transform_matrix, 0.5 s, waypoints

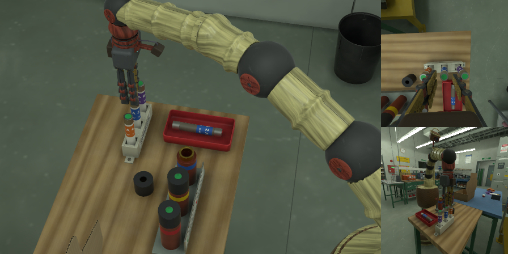R 680 -481 179, -1 1 -100, -11 -99 -1, 41. Base. Camera 411 629 1399, 7 -63 -77, -100 -9 -1
matrix: 0.994 -0.106 -0.006 0.680 -0.106 -0.994 0.008 -0.481 -0.007 -0.008 -1.000 0.179; gripper: 0.041
base: 0.000 0.000 0.000

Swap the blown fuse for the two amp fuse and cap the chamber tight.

matrix: 0.994 -0.106 -0.006 0.680 -0.106 -0.994 0.008 -0.481 -0.007 -0.007 -1.000 0.146
